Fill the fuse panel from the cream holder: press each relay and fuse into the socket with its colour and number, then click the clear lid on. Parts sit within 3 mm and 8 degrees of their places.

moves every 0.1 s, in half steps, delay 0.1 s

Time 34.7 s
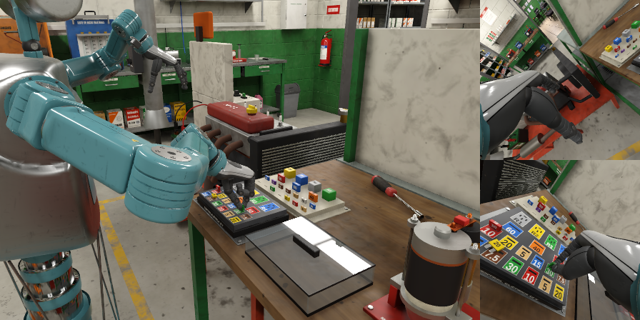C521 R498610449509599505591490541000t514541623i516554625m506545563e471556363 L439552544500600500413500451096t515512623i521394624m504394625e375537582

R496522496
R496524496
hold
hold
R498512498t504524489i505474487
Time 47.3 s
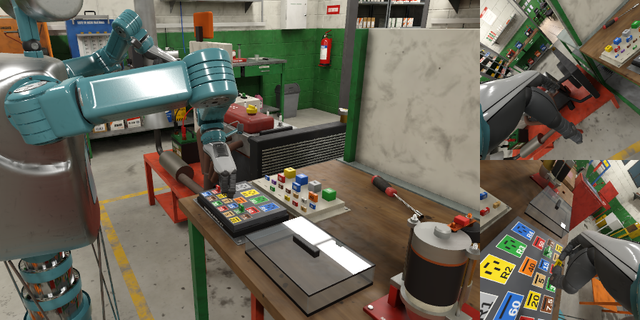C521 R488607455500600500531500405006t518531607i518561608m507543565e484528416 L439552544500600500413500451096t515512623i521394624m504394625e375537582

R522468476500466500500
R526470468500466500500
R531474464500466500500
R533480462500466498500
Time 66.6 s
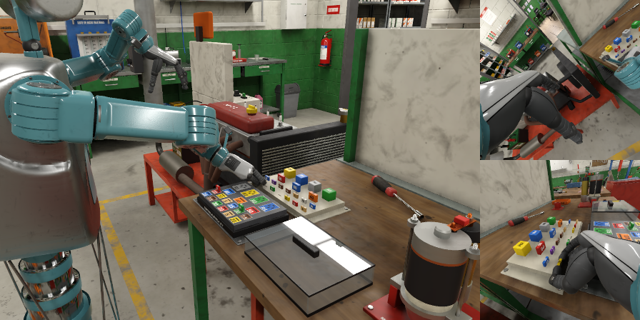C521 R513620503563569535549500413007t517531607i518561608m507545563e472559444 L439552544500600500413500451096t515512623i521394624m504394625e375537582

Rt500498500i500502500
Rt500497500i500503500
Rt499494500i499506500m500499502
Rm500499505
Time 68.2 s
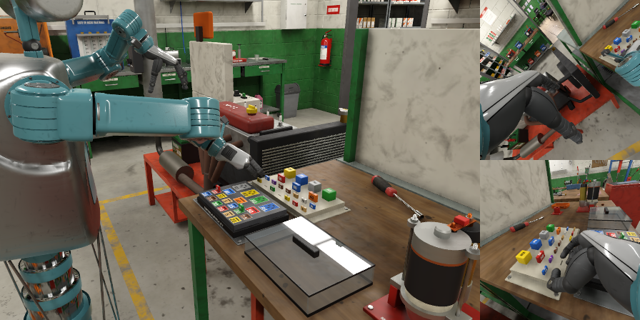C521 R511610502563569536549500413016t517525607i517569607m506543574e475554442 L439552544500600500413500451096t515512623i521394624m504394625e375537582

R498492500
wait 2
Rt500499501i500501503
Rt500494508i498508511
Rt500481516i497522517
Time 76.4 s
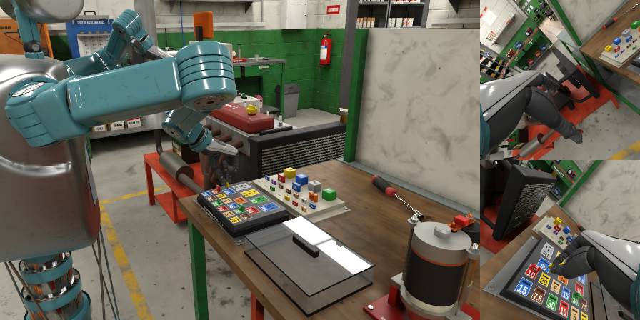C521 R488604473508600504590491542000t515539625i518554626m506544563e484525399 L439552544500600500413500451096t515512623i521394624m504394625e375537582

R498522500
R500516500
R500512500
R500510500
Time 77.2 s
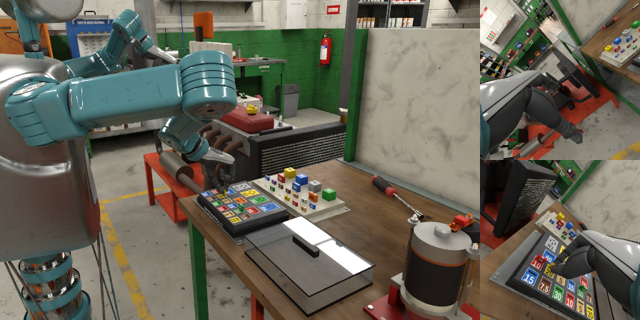C521 R486610471508600504590491542000t516539625i518554626m506544563e485528400 L439552544500600500413500451096t515512623i521394624m504394625e375537582

R500510498t506535481i507465479
R498514496
R498516496m500501499
R498516496
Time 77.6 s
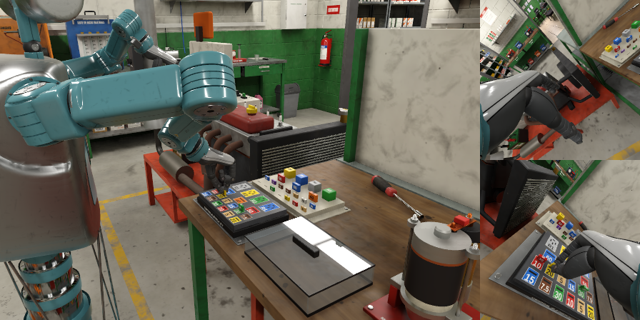C521 R485610471508600504590491542000t515541624i516554626m506544564e485529400 L439552544500600500413500451096t515512623i521394624m504394625e375537582

R498516494
hold
hold
R498516496
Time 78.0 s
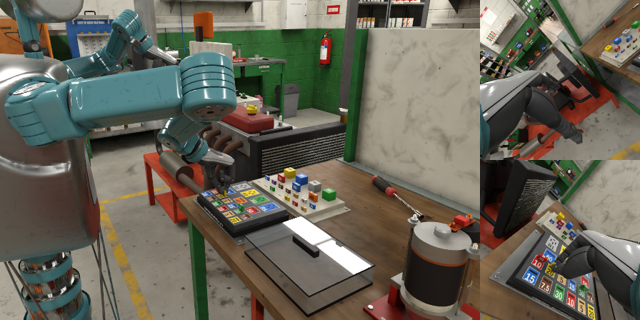C521 R485610471509600505590490542000t515541624i516554626m506545563e485529400 L439552544500600500413500451096t515512623i521394624m504394625e375537582

R498518496
R498520494
R498520494
Rt505533482i508464478
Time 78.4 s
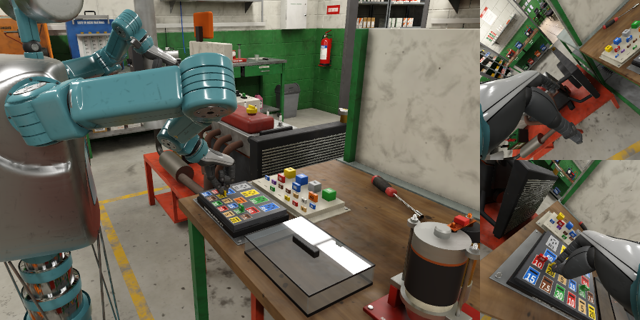C521 R485611471509599505590490542000t515541624i516554626m506545563e485529400 L439552544500600500413500451096t515512623i521394624m504394625e375537582

R499522492
hold
hold
R500510496t504525488i506471486
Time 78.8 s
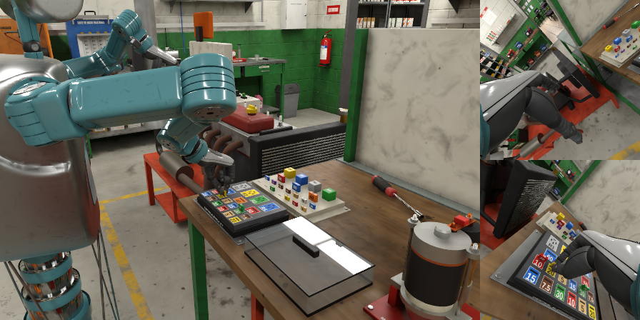C521 R485611471509599505590490542000t515542624i516555626m506545563e485530400 L438552544500600500413500451096t515512623i521394624m504394625e375537582

R500502498t501509497i502490497
R500502500t500499500i500501500
Rt500499500
R500502498t500498500i499501500
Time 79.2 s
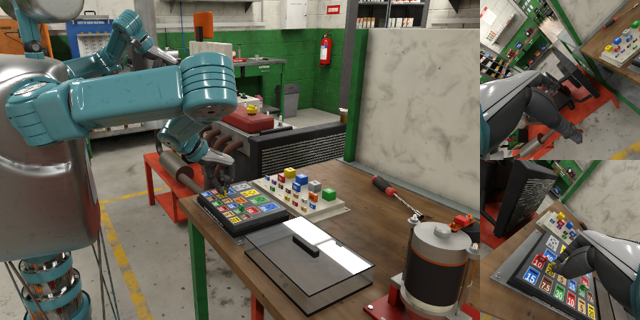C521 R485610471508600504590491542000t515541624i516556627m506545563e485529400 L439552544500600500413500451096t515512623i521394624m504394625e375537582

Rt500498500i499501500
R500498500t500495500i499505499m500500502
R500490500t500494500m500501504
R504472500500498500500i500504499m500499505
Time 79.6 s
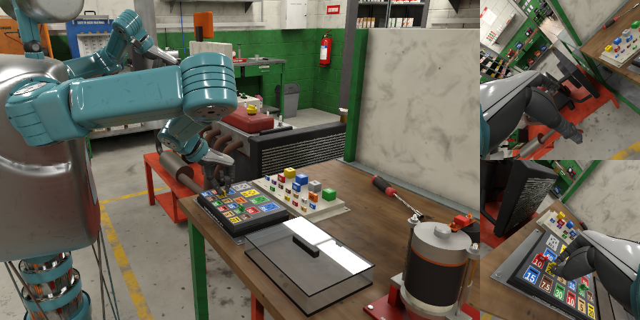C521 R485610471508600504591491542000t515537624i516558626m506545563e485529400 L439552544500600500413500451096t515512623i521394624m504394625e375537582

R512454501500496500500t500498501i500501500m500498507
R540448505500496500500
R570456507500496500500i500499500m500500502
R590474509500496500500m500500502e496498468
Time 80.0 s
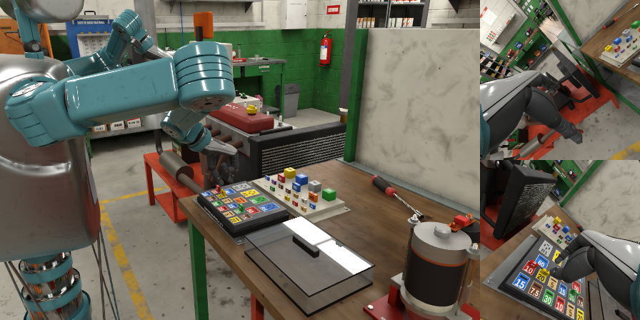C521 R487603471508600504590491543005t515533624i516562626m506544570e483524396 L439552544500600500413500451096t515512623i521394624m504394625e375537582

R598490507500496500500m500500502e499510480
R600498505500496500500m500500503e499512492
R598500507e502506500
R598502509502496500500
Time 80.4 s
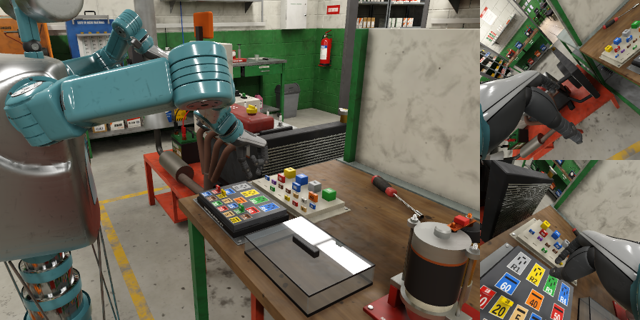C521 R509599473507600504588492546004t515533625i516561626m506544573e483524391 L439552544500600500413500451096t515512623i521394624m504394625e375537582

R596510509
R588526508500496498500e510530527
R574546505e510548523
R548562504
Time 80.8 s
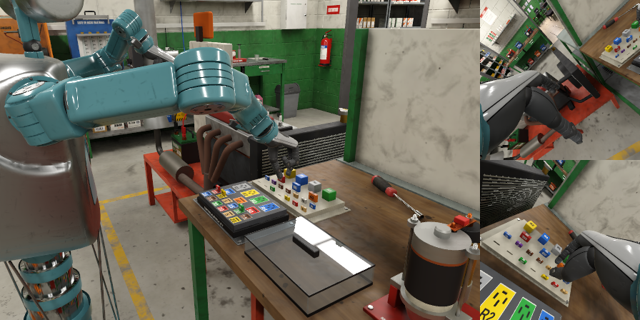C521 R530601475507600504587492549004t515533625i516561626m506544574e484528396 L439552544500600500413500451096t515512623i521394624m504394625e375537582

R522564502
R506550500
R502532500
R500516500
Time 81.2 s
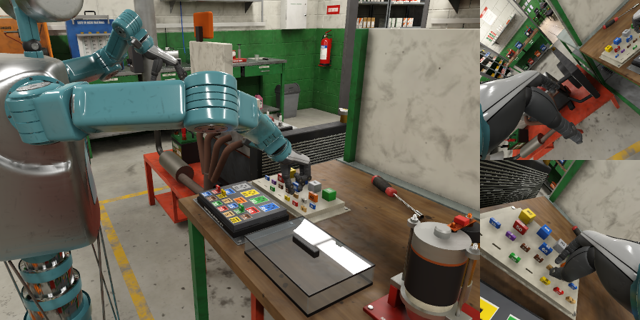C521 R536613475507600504587492549004t515533625i516561626m506544574e486536400 L439552544500600500413500451096t515512623i521394624m504394625e375537582

hold
hold
Rt500505499i500497500
Rt500507499i500495500
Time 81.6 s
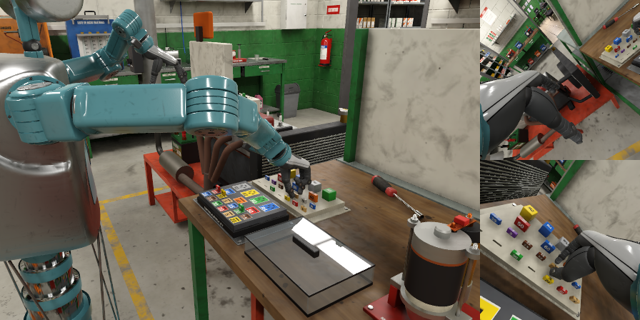C521 R536615475508600504587491549004t515533625i516561626m506544574e486538400 L439552544500600500413500451096t515512623i521394624m504394625e375537582

Ri500495500
Rt501504500i501494500
Rt501500500i500498499
Rt501505498i501494497m500500499
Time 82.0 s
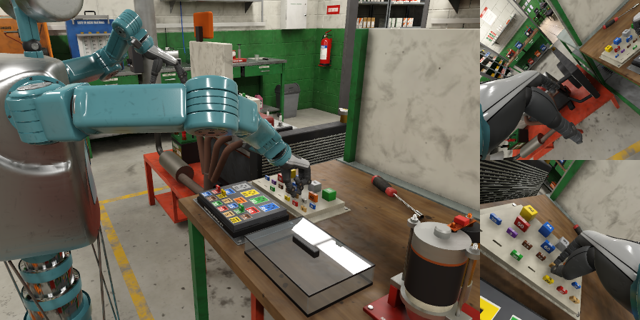C521 R536615475508600504587491549000t515539624i516557626m506544574e486538400 L439552544500600500413500451096t515512623i521394624m504394625e375537582

Rt501510496i502490496m500500497
Rt501513495i502488496
Rm500500497
Rm500500497
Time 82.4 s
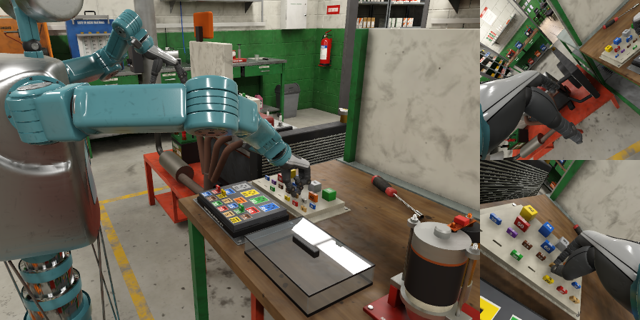C521 R536615475508600504587491549000t515540624i516555625m506544571e486538400 L439552544500600500413500451096t515512623i521394624m504394625e375537582

Ri502488495m500500497
R500494500m500500497
R500486500
R500480500i502489496m500500497
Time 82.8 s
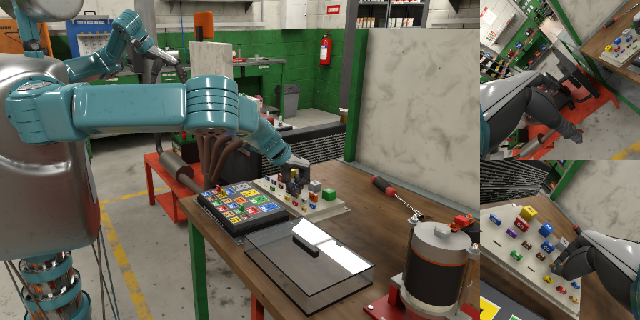C521 R536615475508600504587491549000t515539624i516554625m506544568e486538400 L439552544500600500413500451096t515512623i521394624m504394625e375537582

R496478500
R486464497500502500500
R469454492m500500497
R437462483500504500500
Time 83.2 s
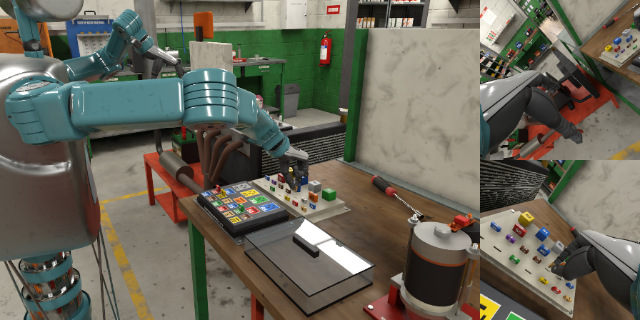C521 R534608475508600504587491548000t515540624i516555625m506544565e485534398 L439552544500600500413500451096t515512623i521394624m504394625e375537582

R409480477500506500500
R396494474e491488461
R394500474500504502500
R394502474498506502500
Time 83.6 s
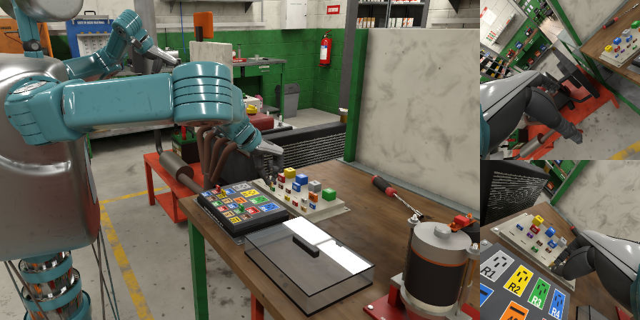C521 R515604470508600505588490546000t515540624i516555625m506544563e483531389 L439552544500600500413500451096t515512623i521394624m504394625e375537582

R396502474498506502500
R403506477500504502500
R419512482500504500500
R453522488
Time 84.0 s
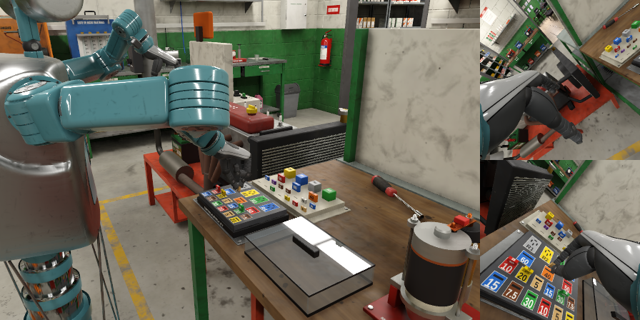C521 R494604465508600504590491542000t515540624i516555625m506544563e482532385 L439552544500600500413500451096t515512623i521394624m504394625e375537582

R484526497
R498524500
R500516500500500502500e501502508
R500512500
